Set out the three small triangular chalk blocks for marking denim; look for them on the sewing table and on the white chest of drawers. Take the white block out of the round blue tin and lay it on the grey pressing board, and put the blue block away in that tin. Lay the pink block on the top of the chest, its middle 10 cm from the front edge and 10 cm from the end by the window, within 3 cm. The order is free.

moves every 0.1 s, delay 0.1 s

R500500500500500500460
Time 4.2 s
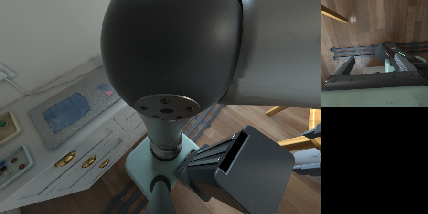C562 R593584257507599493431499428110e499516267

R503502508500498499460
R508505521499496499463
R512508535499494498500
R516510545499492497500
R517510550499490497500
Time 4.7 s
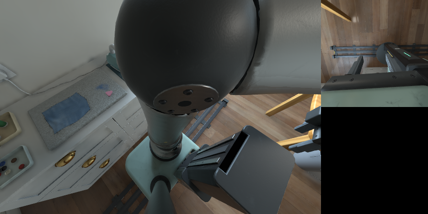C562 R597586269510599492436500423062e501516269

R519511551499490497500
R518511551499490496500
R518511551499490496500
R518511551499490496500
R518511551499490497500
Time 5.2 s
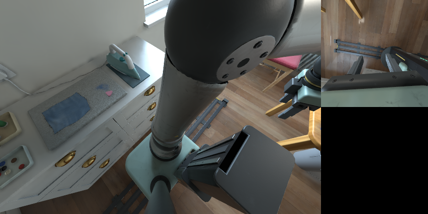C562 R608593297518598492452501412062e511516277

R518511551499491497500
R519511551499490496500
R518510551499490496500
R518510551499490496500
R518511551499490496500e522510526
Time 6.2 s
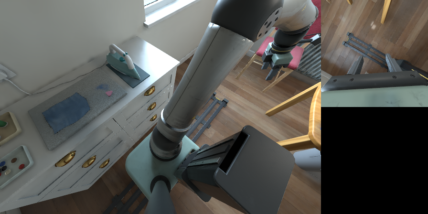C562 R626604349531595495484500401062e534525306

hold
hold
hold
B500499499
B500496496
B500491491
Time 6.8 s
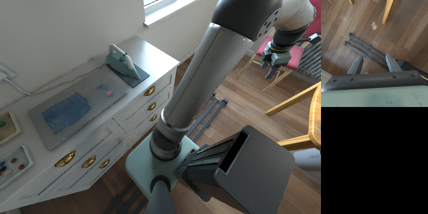C562 R627604351532595496486500401062e534526307

R501500500 B500486486
B500481482
B501477478
B501473473
B501468469
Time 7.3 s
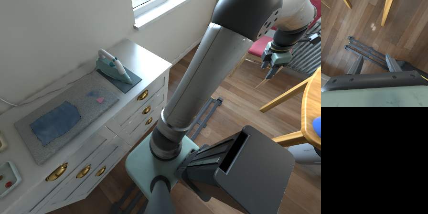C562 R627604351531595496486500401062e534526307

B503464466
B505460462
B506456459
B508451456
B511448453
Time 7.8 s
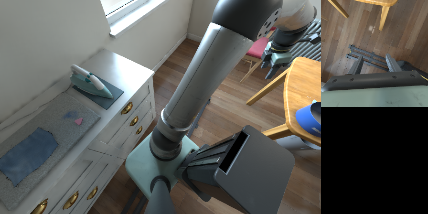C562 R627604351531595496486500401062e532526305

B513445450
B516442448
B520440446
B523438444
B526437443
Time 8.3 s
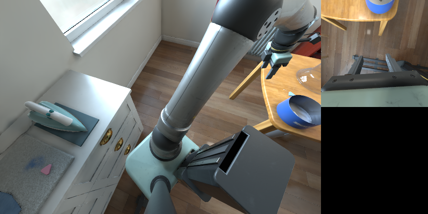C562 R627604351531595496486500401062e532526304

B530436441
B533437441
B536438440
B539440441
B542442441
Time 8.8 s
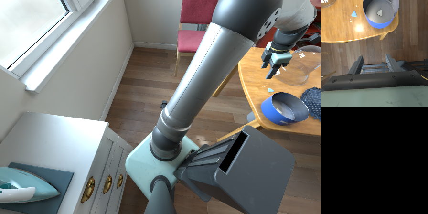C562 R627604351531595496486500401062e533526304

B544445441
B546449442
B546452444
B546455446
B546460448
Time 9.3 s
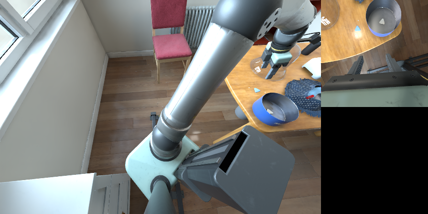C562 R627604351531595496486500401062e534526304

B545464450
B544468452
B542472455
B539476458
B536479461
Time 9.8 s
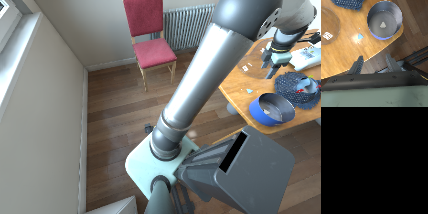C562 R627604351531595496486500401062e534526305

B533482465
B529486469
B525488473
B522490477
B518493481
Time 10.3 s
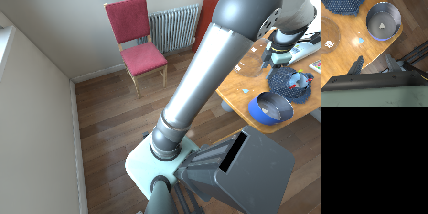C562 R627604351531595496486500401062e534526307

B514495485
B510496490
B505498494
hold
hold
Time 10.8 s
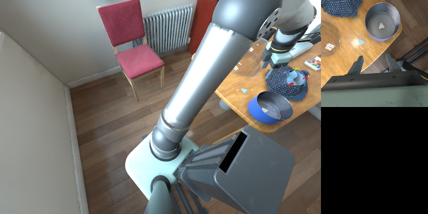C562 R627604351531595496486500401062e534526307

hold
hold
R504510505500501500500
R508522511500502499500
R512532516500503499500
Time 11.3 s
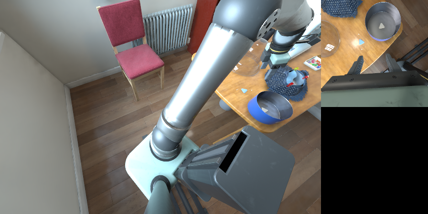C562 R628607353532595495485500401062e535527308

R514536519500503499500
R515540521500503499500
R515541521500503499500
R515541520500504498500
R516542520500504498500
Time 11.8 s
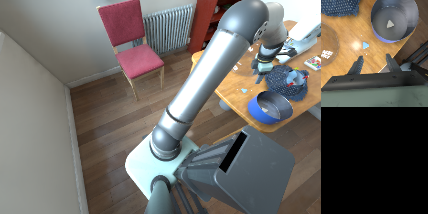C562 R636628363533594493479500402062e545538321

R516542518500503499500
R516542515500503499500
R515539511500503498500
R513535508500502498500
R510527504500501499500
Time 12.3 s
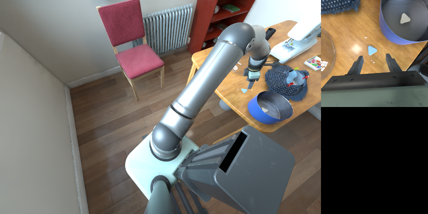C562 R645651372535593490473500404062e555555334

R507519500
R504510499
hold
hold
R502509499
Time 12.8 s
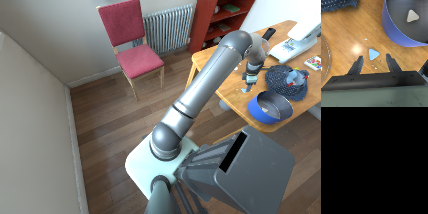C562 R648659372535593490472500404062e559561336

R505518499500501500500
R507520499
R507517498
R505513498
R503509499
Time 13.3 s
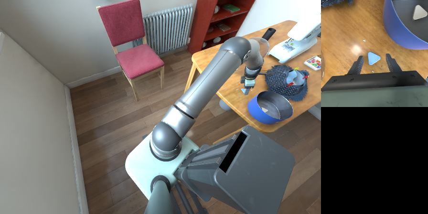C562 R651667371535593489471500404062e562567338

hold
R501501500
hold
R500501500500500500460
R500501500500500500460
R500502500500500500460
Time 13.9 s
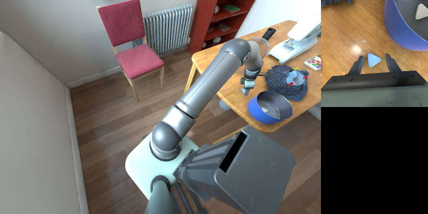C562 R651669371535593490471500404046e563568338

R500502500500500500490
R500502500500500500490
R500502500500500500490
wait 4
R500491500
R500478499500501500500
R501465495500504500500
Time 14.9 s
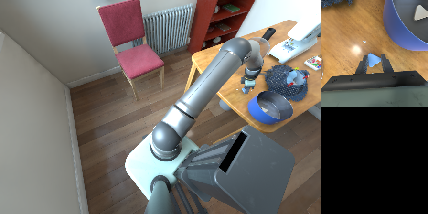C562 R651666371535593490471500404035e563567337

R503460491500507501500
R505460483500508501500
R507465474500509500500
R509473466500509500500
R510481461500508501500
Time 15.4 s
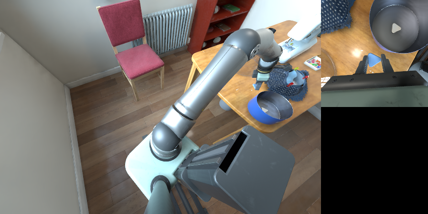C562 R654645361533593485458500409035e561557332

R511490460500508501500
R510496462500507500500
R508501470500505500500
R506500479500504500500
R503501488
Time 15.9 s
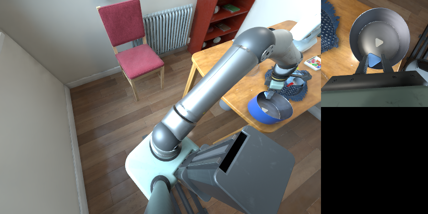C562 R659642342530594482447500415035e563552324

hold
hold
hold
R508506495
R517513488
R525520482500501500500
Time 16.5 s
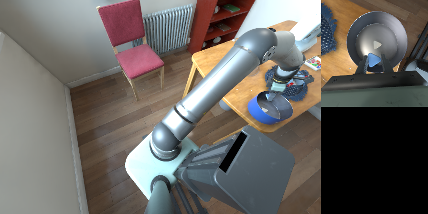C562 R661643339530594481446500416035e565553322

R530523480499501499500
R532526478e523528496
R529526479500500498500
R523527483
R515528489
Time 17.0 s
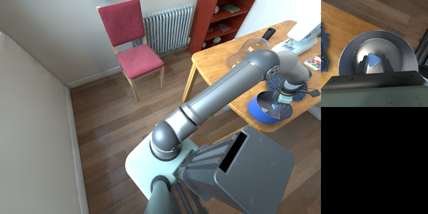C562 R676656328530593480445500417035e577567319

R508523495
R503517499500500500500
R500511499
R500506500500500500519
R500502500
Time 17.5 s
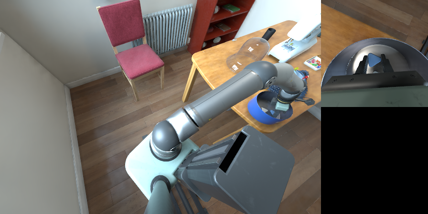C562 R680667325531593480445500417035e582575318

hold
hold
hold
hold
R497490501
R492481503500500500507
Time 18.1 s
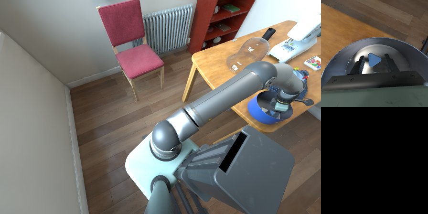C562 R680668325531593480445500417054e582576318

R482483508
R474491511500501501500
R475496511
R482499507500500501500
R491501503
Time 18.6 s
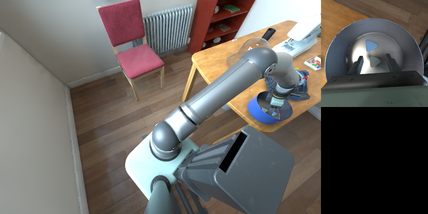C562 R671661329530593480444500417061e575565321

R497500501
hold
R500500500
R500502500
R499508501500501500500
R498514501500502500500
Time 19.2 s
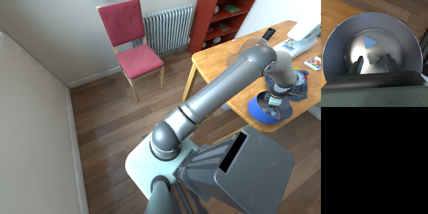C562 R668662330530593480444500417061e573564322

R500514500
R502510499
R501505499
R500502500
hold
